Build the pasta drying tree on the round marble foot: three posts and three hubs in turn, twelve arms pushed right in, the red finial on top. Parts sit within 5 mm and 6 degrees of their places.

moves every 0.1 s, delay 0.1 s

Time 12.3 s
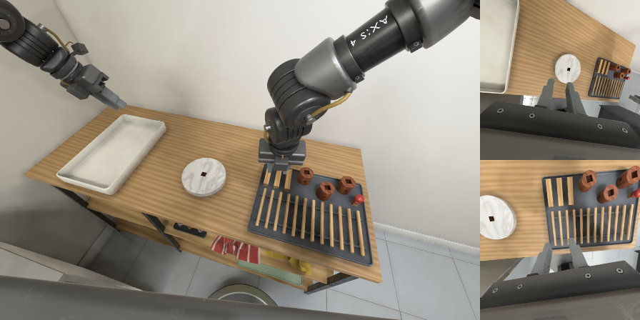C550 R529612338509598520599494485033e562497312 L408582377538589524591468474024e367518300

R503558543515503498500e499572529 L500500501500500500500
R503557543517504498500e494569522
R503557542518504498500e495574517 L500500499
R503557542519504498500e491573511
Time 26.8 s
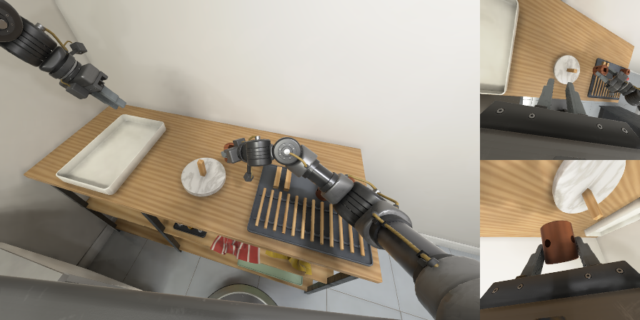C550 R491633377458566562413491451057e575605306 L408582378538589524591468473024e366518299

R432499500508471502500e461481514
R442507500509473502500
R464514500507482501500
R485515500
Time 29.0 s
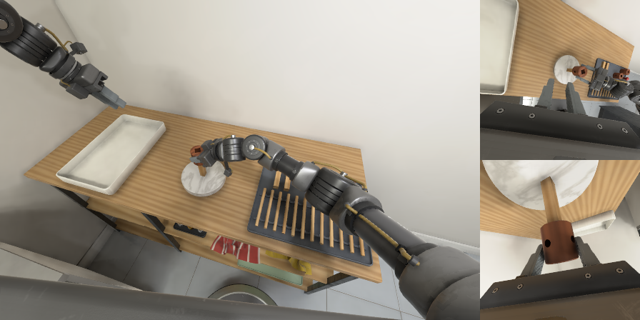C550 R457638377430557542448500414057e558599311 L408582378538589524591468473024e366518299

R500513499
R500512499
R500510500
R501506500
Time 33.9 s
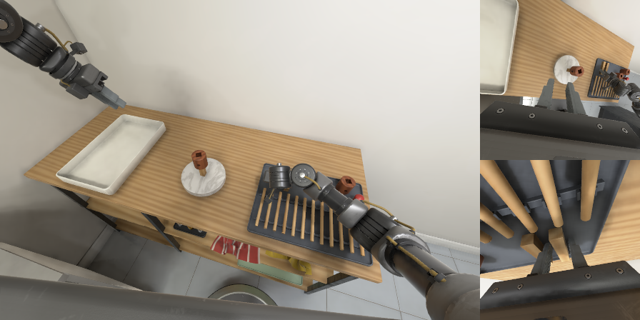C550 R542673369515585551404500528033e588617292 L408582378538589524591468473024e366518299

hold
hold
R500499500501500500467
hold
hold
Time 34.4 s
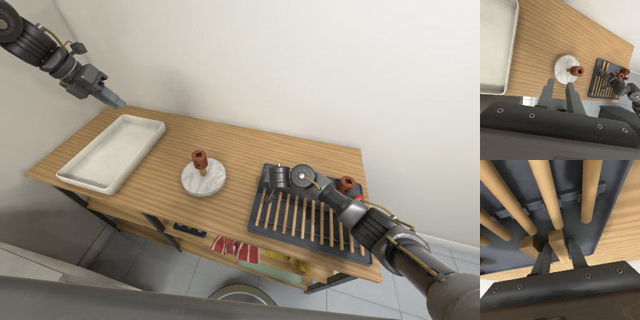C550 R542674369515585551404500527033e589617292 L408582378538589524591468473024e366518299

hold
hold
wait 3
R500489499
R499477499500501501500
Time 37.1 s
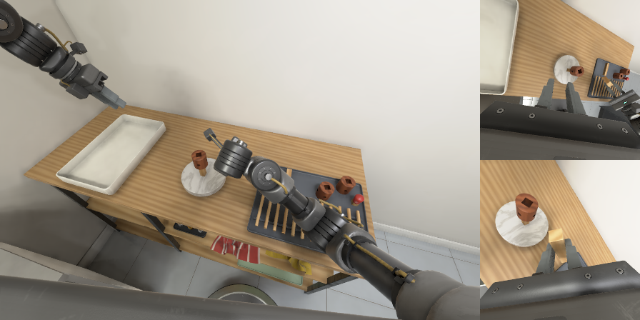C550 R488618362488570570560448561021e557617295 L408582378538589524591468473024e366518299

R449481523504520529500
R450484525504519530500
R456494526504518530500
R464504523503516529500
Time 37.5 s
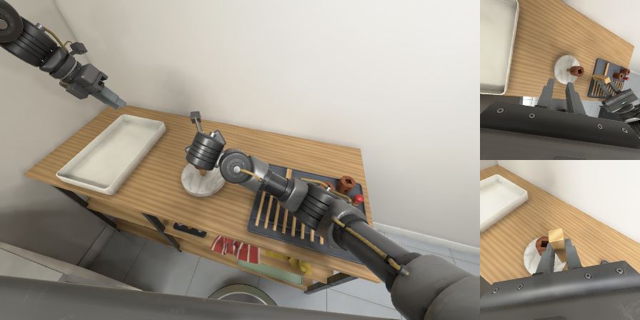C550 R469611370483561578589475539021e548604305 L408582378538589524591468473024e366518299

R479513515502510520500
R492515506
R500513501
R501508500
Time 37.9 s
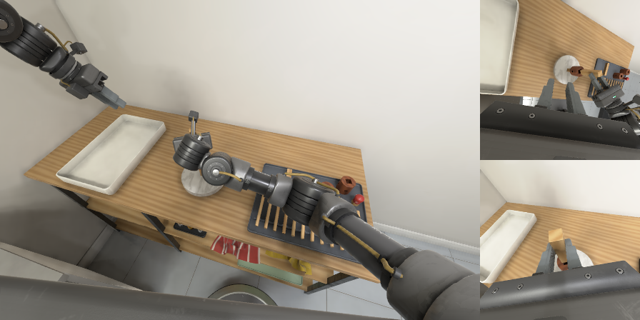C550 R459615376480554582597500524021e542601306 L408582378538589524591468473024e367518299

R501504500
hold
hold
hold
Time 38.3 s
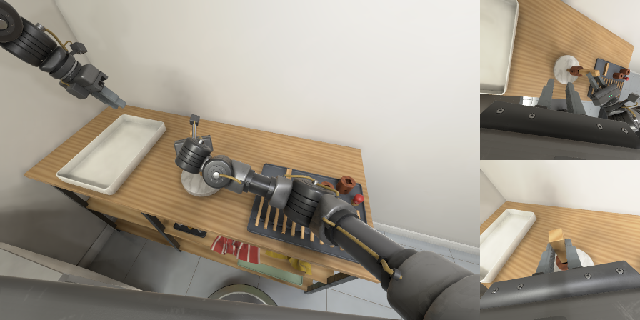C550 R459617376479554582597500524021e542601306 L408582378538589524591468473024e366518299

hold
hold
hold
R500499499
hold
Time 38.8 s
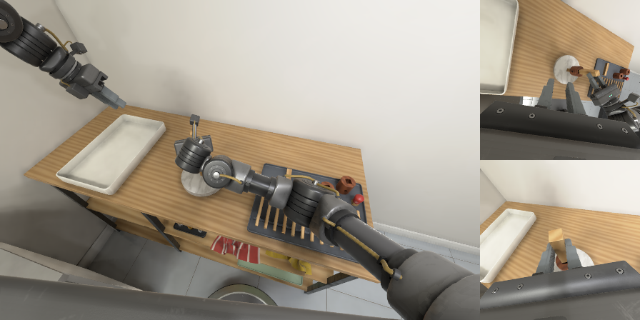C550 R459617376479554582597500524021e542602306 L408582378538589524591468473024e366518299

hold
hold
R501501500
R501502500
R501505500
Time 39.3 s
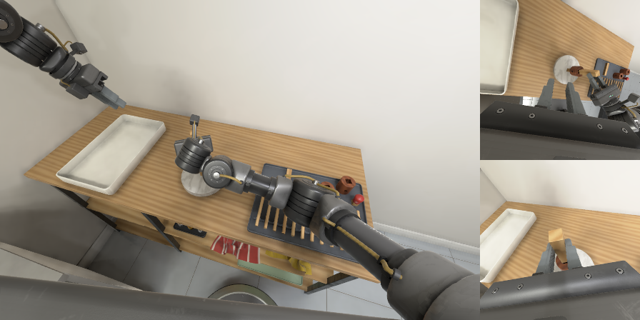C550 R459617376479554582597500524021e543602306 L408582378538589524591468473024e366518299

R500508500
R500511500
R500513500
R501513500
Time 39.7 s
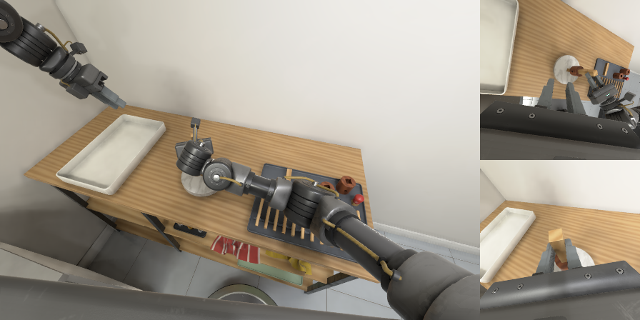C550 R459619376479554582597500524021e543602305 L408582378538589524591468473024e366518299

R501511500
R500507499
R500503499
hold
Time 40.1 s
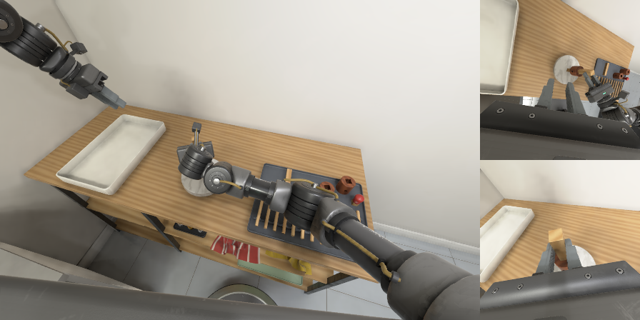C550 R459624376479554582597500524021e543603304 L408582378538589524591468473024e366518299

hold
R500500500500501500515
hold
hold
hold
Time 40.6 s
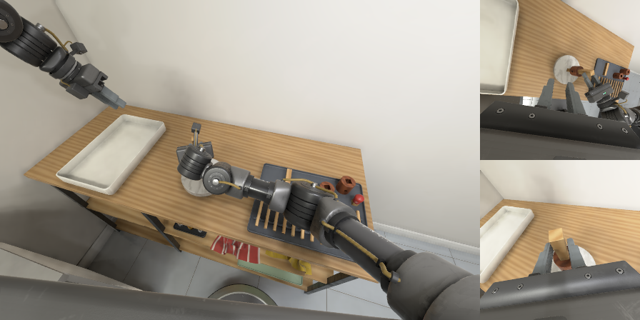C550 R459624376480553582597500524036e543603305 L408582378538589524591468473024e366518299

hold
R501500500
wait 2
R502491494
R505483487500499501500
R513476478500498506500
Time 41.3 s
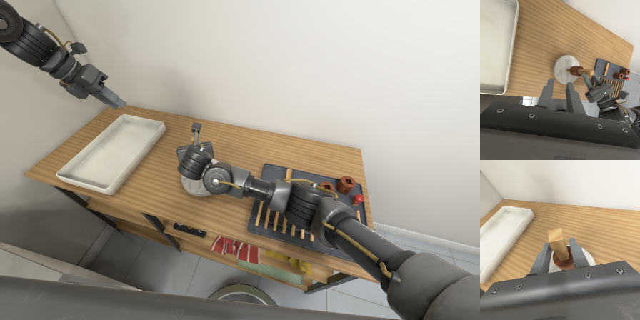C550 R460623376480554582597500524036e543603305 L408582378538589524591468473024e366518299

R524480475500496511540
R541495478500495515540
R555512484500494516540
R564522488499495514530
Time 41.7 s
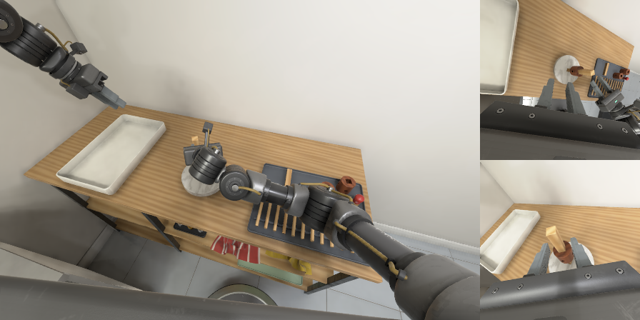C550 R468616367470551581595511528048e556609303 L408582378538589524591468473024e367518299

R567523488499495511500
R568521488499496508500
R569519488499497506500e561517457
R570517489498498503500e563503466
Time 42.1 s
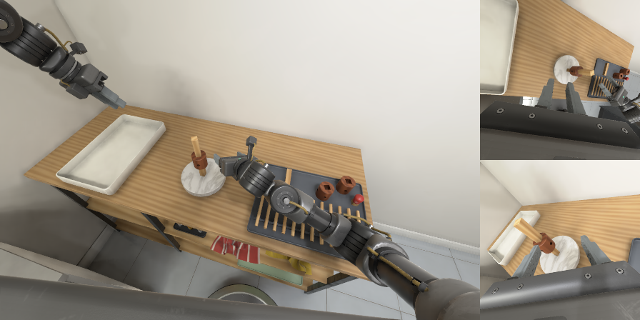C550 R492624363458546578590526534078e580624285 L408582378538589524591468473024e366518299

R570516490497498501500e564492473
R571516490497498500500e564485475
R571516490496499499500e563479477
R571515491496500497500e560474479
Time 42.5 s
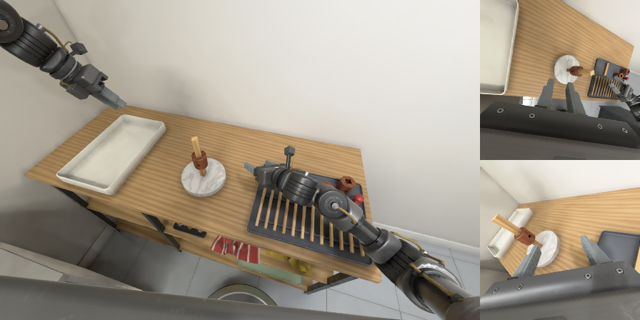C550 R519631359454547575589529535078e604624273 L408582378538589524591468473024e366518299

R572514492495500495500e556470480
R573513493495500493500e551468481
R573513494494501492500e546466482
R574514496494502489500e540465485
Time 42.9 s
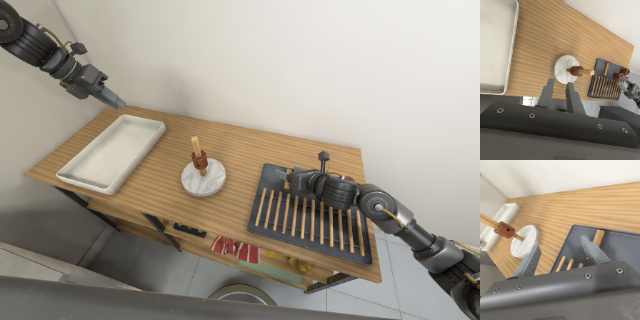C550 R543636355456553573590527534078e626613265 L408582378538589524591468473024e366518300

R574516497493503487500e534466489
R573520499491504484500
R569526501490504482500
R552529502491504484500
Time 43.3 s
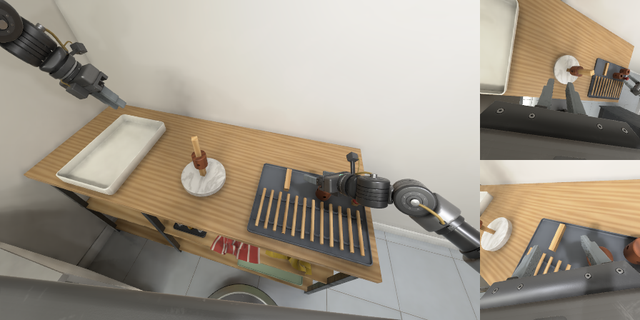C550 R574642354469566568595514529078e639600260 L408582378538589524591468473024e366518300

R531530502493503488500
R513521501496502493500
hold
hold
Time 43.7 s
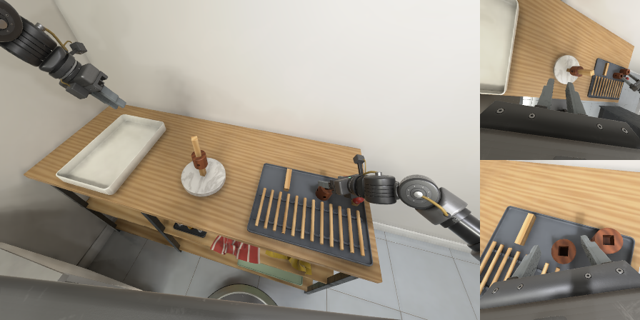C550 R589652354483576563597501525078e640598261 L408582378538589524591468473024e366518299

hold
hold
hold
hold
R499500500
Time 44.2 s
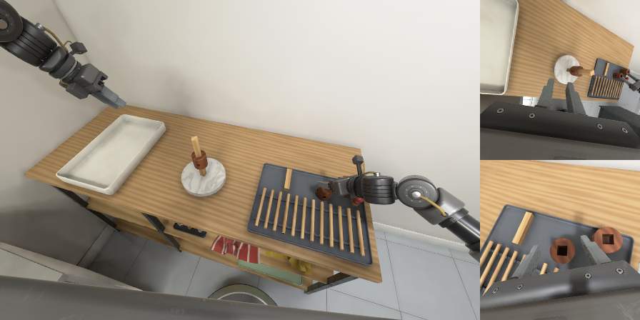C550 R589653354484577562597500524078e640598261 L408582378538589524591468473024e366518299

hold
hold
R500500500
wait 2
R500516500
R501531500500501500500
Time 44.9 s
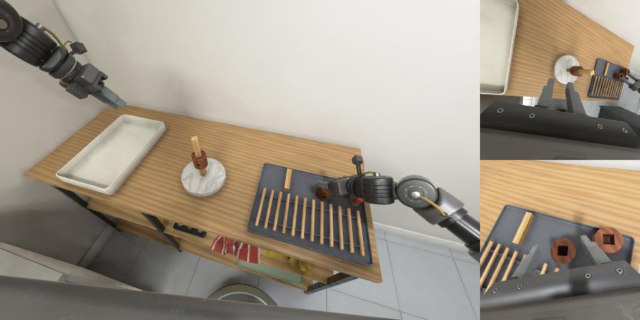C550 R589653355484577562597500524078e640599262 L408582378538589524591468473024e366518299

R500538500
R501531500
R500522500
R500513499
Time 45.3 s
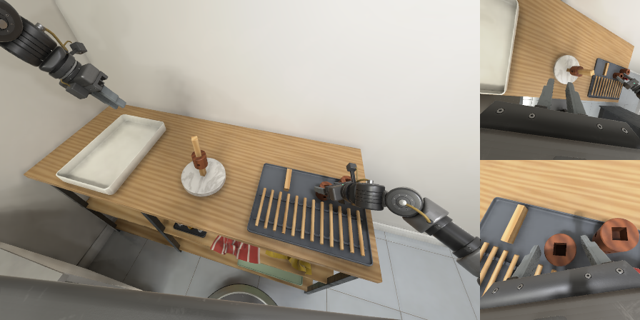C550 R589665355485577562597500524078e637604259 L408582378538589524591468473024e366518299

hold
hold
R500500500
R501500500501500500460
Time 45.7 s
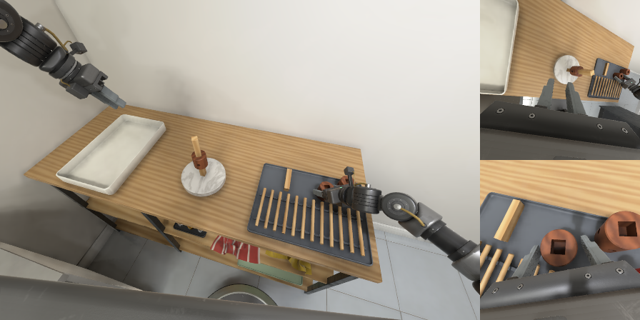C550 R589668355485577562597500524078e636606259 L408582378538589524591468473024e366518299

R500500500501500500460
R500500500500500500460
R500500500500500500460
R500500500500500500490
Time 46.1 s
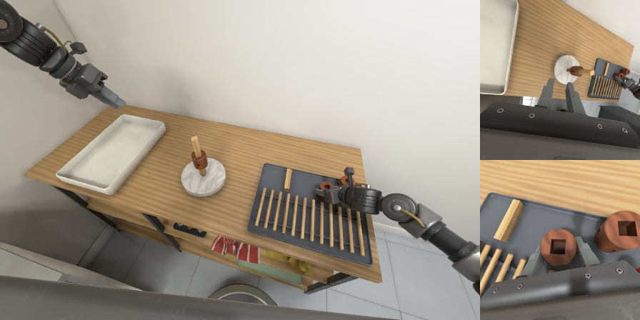C550 R589668355485576563597500523057e636606258 L408582378538589524591468473024e366518299

R500500500500500500490
R500500500500500500490
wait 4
R500489500
R498477500500499500500
R488460503499494500500
R474453506499488499500e503480527
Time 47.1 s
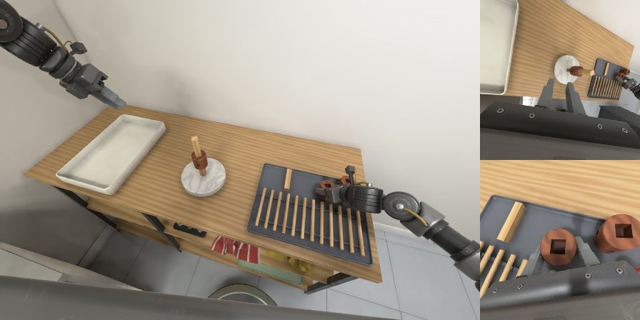C550 R589664355485576563597500524057e637604259 L408582378538589524591468473024e366518299

R456453511499484499500
R443460513499481500500
R434467515499481500500
R433470515499481500500
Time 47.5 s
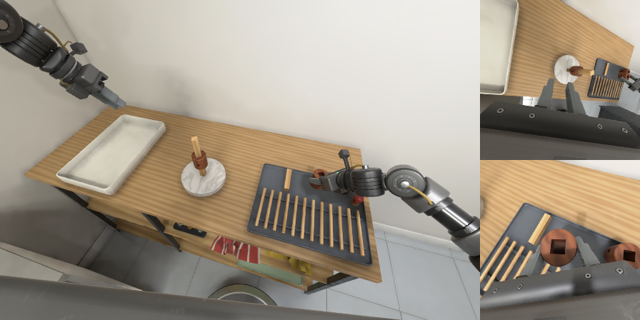C550 R574648358474577558591499541057e635599271 L408582378538589524591468473024e366518300

R432471514500483500500
R432471514500484501500
R432471513501485501500
R432470512501486501500
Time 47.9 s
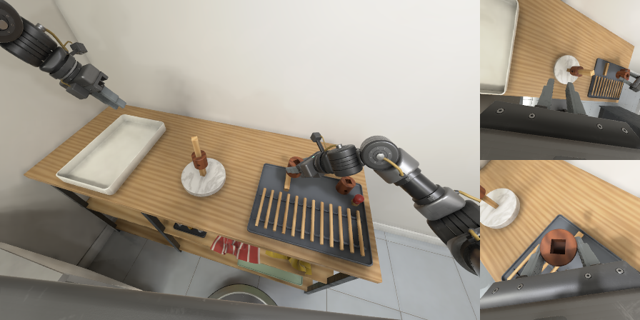C550 R549637363461577551579500561057e622597290 L408582378538589524591468473024e366518299

R434469512501487500500
R434469511500488501500
R434468511500489501500e454472539
R434468510501491500500e456465536
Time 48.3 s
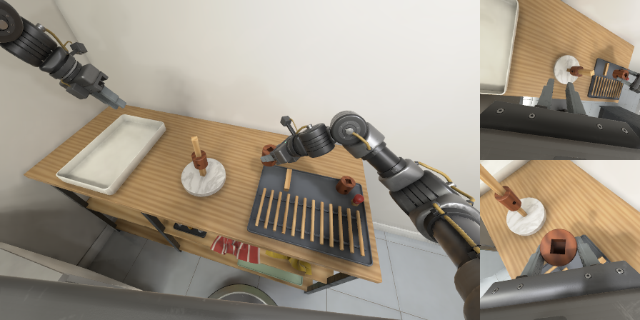C550 R524626368452576544567500574057e605592306 L408582378538589524591468473024e366518299

R436467510501493500500e453463533
R436467508501494500500
R436467508500494501500
R435468508500495500500
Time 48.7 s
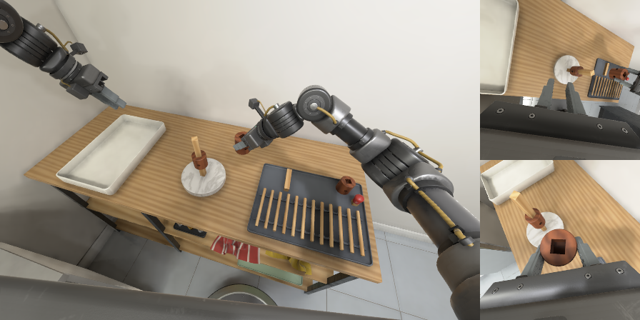C550 R499614372448576539559500581057e586579318 L408582378538589524591468473024e366518299

R435470508500496500500
R434473507500496500500
R436482506500497500500
R442493506500497500500
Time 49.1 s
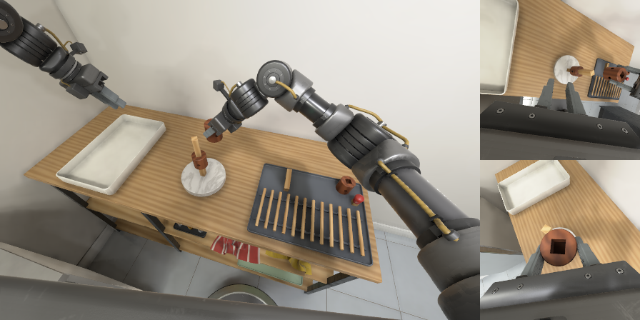C550 R473602375445576535554500584057e563567324 L408582378538589524591468473024e366518299

R462504504
R485511502
R500512501
R503508500
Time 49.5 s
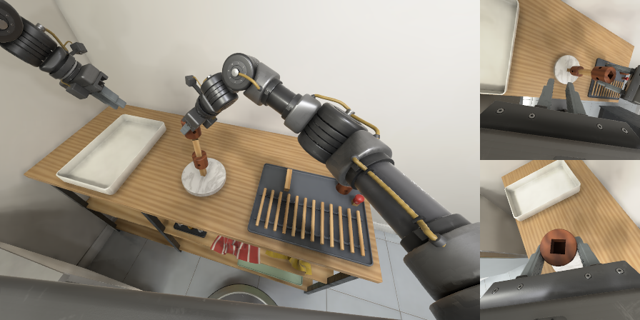C550 R458602377445577533551500586057e548562323 L408582378538589524591468473024e367518299

R502503500500500500500
hold
hold
hold
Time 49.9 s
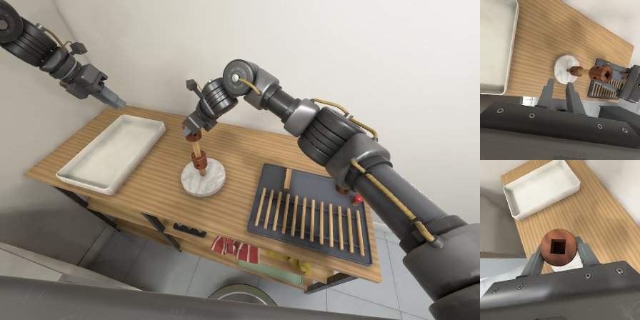C550 R457605377445576533551500586057e547564323 L408582378538589524591468473024e366518299

hold
hold
hold
R502499499
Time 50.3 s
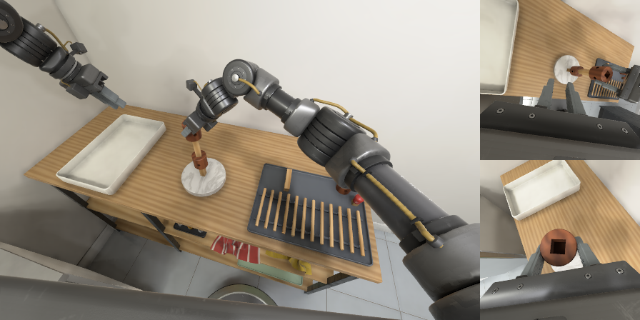C550 R458605377445576533551500586057e547564323 L408582378538589524591468473024e366518299

hold
hold
R501500500
hold
hold
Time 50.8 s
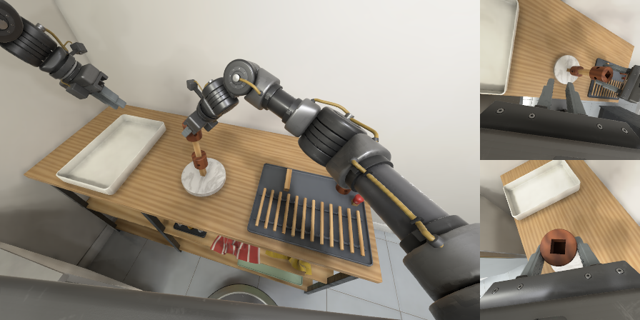C550 R458605377445576533551500586057e548564323 L408582378538589524591468473024e366518299

R500501500
R500503500500501500500
R500506500
R500508499
R501511500
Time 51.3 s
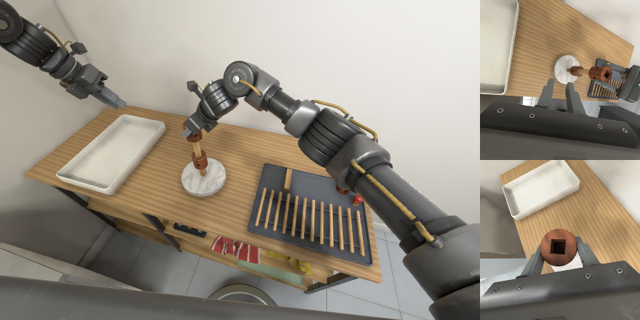C550 R458605377445576533552500585057e548565323 L408582378538589524591468473024e366518299

R501513500
R501513500
R500511499
hold
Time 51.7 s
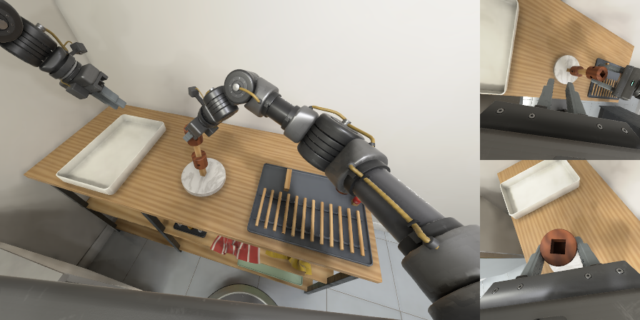C550 R458610377445576534552500585057e548568322 L408582378538589524591468473024e366518299

hold
R501501500
hold
hold
R500501500500500500519
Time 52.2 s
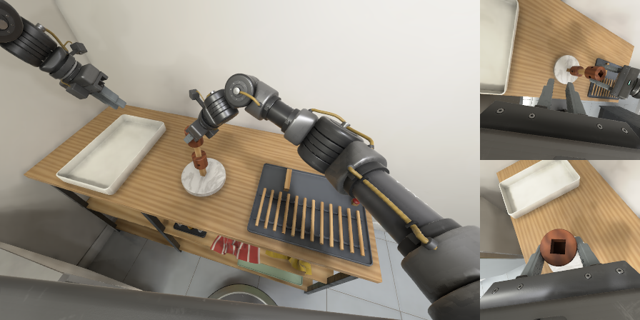C550 R458612377445576534552500585057e548569322 L408582378538589524591468473024e366518300

hold
hold
hold
hold
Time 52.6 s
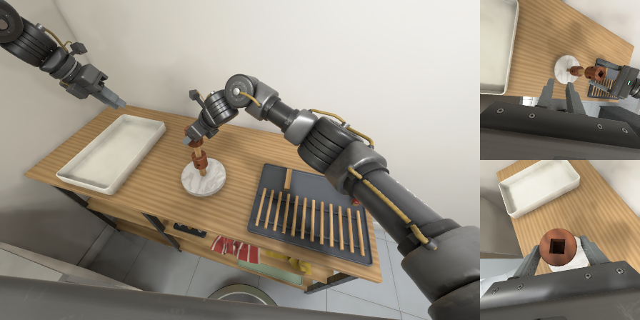C550 R458612377445576534552500585076e548569322 L408582378538589524591468473024e366518299

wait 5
R499500500
hold
hold
hold
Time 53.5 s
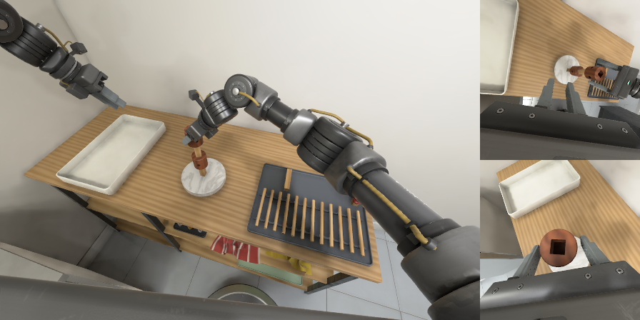C550 R458612377445576534552500585076e548569322 L408582378538589524591468473024e366518299

R504490497
R510479494
R519464491503497497500
R526461490506493493460
R536476492511488487460e525473508
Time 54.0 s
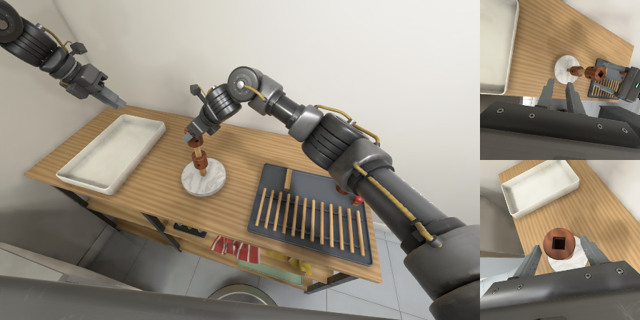C550 R461606375445576534551499586076e552566323 L408582378538589524591468473024e366518299

R542499495514483482460e531477506
R549520498515480478464e534485504
R551529499515479477500e533493502
R554536499514479477500e532501500
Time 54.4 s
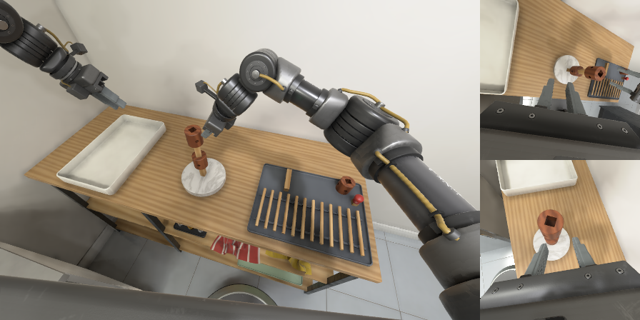C550 R476602373455581538531475592041e563559326 L408583378538589524591468473024e366518300

R554536499514479477500e532505498
R554536499513479476500
R553537498512479476500
R553537497511479475500
